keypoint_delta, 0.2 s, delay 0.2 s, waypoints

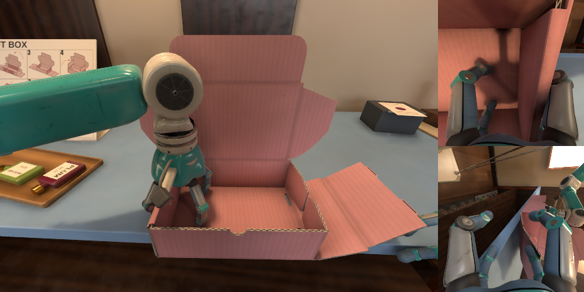R 269 263 125, -91 40 13, -18 -66 73, 79, tips 0 -47 123, 46 0 123, 0 46 123, -47 0 123. L -67 270 241, -4 100 0, -73 -3 -69, 80, tips 0 46 123, 47 0 123, 0 -47 123, -47 0 124. Base. Head 2 31. Camera 1127, 0 52 85, 100 0 0

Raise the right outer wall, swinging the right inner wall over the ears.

R499480520520514468489513468t500499500i500500500m500501500r500500500 L500512500489498500495502507i495500501m500498500r501500500 B500500500 E501499
